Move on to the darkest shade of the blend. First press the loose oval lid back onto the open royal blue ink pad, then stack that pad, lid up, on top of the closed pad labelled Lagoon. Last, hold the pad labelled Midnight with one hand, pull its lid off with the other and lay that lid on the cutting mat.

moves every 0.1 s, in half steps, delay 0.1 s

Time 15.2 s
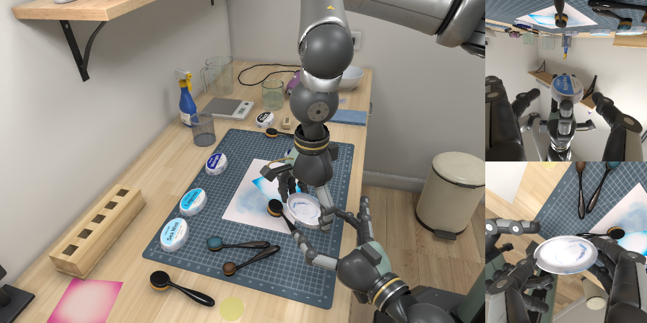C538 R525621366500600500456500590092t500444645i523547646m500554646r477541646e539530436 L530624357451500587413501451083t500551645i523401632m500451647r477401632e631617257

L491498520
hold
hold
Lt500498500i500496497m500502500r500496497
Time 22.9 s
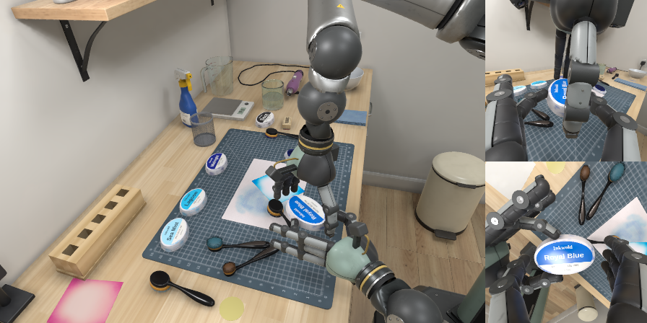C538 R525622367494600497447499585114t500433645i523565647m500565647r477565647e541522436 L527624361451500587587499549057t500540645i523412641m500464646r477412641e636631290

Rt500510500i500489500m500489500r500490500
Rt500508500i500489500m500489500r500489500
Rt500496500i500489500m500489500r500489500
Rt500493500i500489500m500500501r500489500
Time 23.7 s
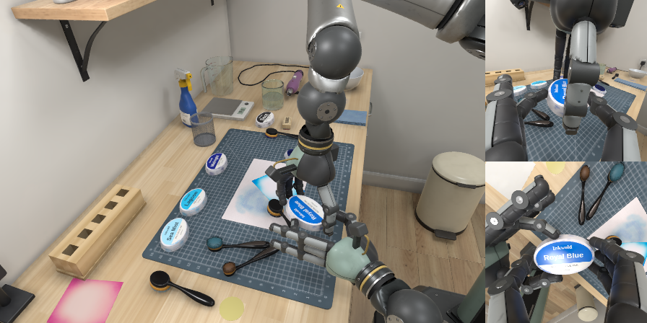C538 R525622367494600497447499585094t500440646i523544647m500552647r477543647e541522436 L527624361452500587587499548057t500540645i523412641m500464646r477412641e636631290

Rt500537497i500485499m500478499
Rt500541494i500478497m500471498r500484498
Ri500477497m500470498
Rm500470497
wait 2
Lt500491499m500514498
Lt500499500m500501500
Lt500501500m500499500
Lt500501500
Lt500501500
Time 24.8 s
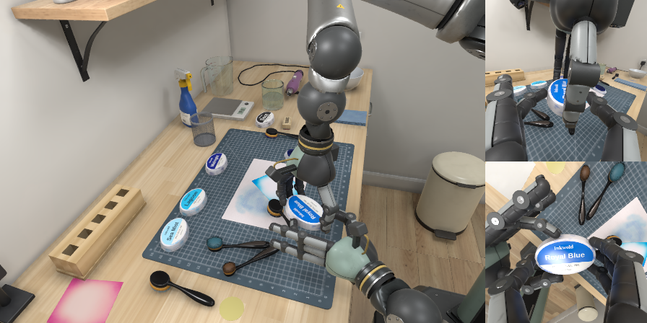C538 R525622367494600497447499585091t500443645i523544647m500552646r477540647e541522436 L527624361451500587587500549061t500541645i523412641m500462647r477412641e636631290

Lt500501500m500499500
Lt500505500i500499499m500495500r500499499
Lt500509500i500492494m500490500r500492494
Lt500510500i500489492m500489500r500489492
Lt500507500
Li500492493r500492493
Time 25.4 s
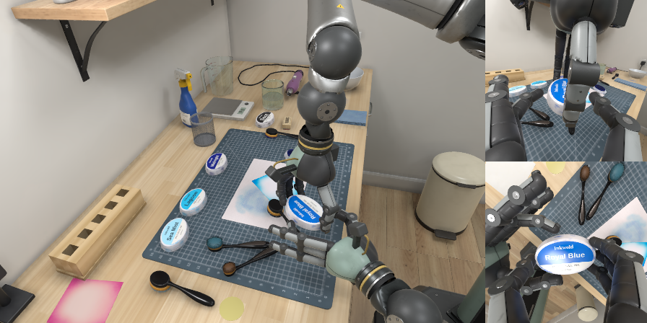C538 R525622367494600497447499585091t500444645i523544647m500552646r477540647e541522436 L527624361451500587587499549076t500548645i523407637m500454647r477407637e636631290

Li500495495r500495495
R499498510 L510498485
R488498528500502500500 L524498456500502500500
R486500542497508500500 L533498437500504500500i500494494r500494494
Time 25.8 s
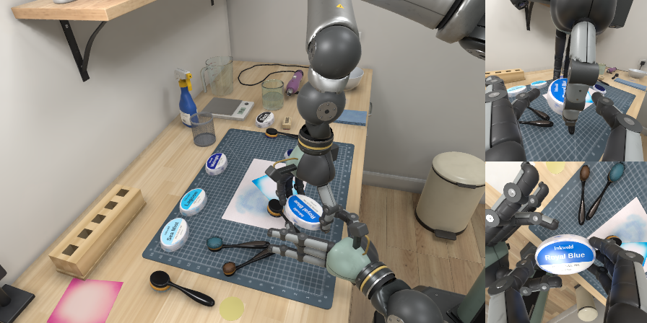C538 R524622368494600497447499585091t500444645i523544647m500552646r477540647e541523437 L528624360451500587587499549083t500551645i523402633m500450647r477402633e637631290

R487502547497516500500 L534498435501504501500
R491504551494526500500 L532500441501506501500
R497506551492538500500 L524500451500506503500i500496496r500496496
R501508552490548501500 L517498466499506501500
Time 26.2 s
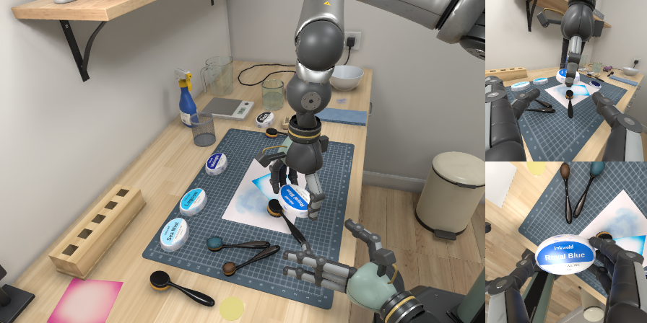C538 R521623379493600494461503592091t500444645i523544647m500552646r477540647e547529451 L535624345454500589589500546083t500551645i523401632m500450647r477401632e642631280

R504510555489556500500 L510498482
R507510555489560500500e543538567 L506498492
R507510552489558500500e545542560
R507510552490558499500e545548554 Li500496496r500496496
